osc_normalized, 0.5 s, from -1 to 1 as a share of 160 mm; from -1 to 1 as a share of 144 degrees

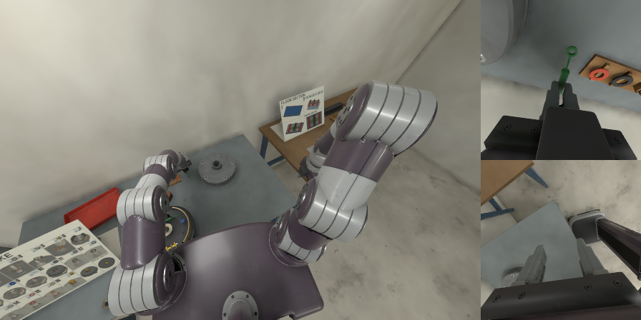R 262 -361 311, 0 0 -100, -100 8 0, 54. L 644 195 67, 43 20 -88, -43 91 0, 11. Base. Camera 14 -19 913, 57 -15 -81, -25 -97 0

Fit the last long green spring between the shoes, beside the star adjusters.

[0.004, 0.001, -0.001, 0.000, 0.000, 0.000, -0.15, -0.198, -0.007, 0.095, 0.000, 0.001, 0.000, 1.00, 0.000, 0.000, 0.000]
